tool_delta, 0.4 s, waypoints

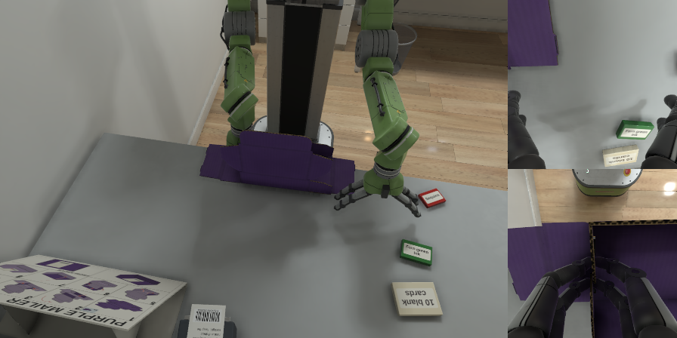R -55 827 601, 0 100 -1, 99 0 -17, 0, tips 19 -4 145, 18 9 145, -18 6 146, -18 -8 146. L 304 811 426, 5 98 -16, 98 -8 -16, 126, tips 18 100 127, 18 -101 129, -18 -102 129, -18 102 129. Base. Camera 1643, -3 82 57, 100 3 0

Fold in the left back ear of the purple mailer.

R502499512500501500501t500509496i500487495m500486494r500514494 L516466505500500501500t500501499i500499499m500499499r500501499 B500500500
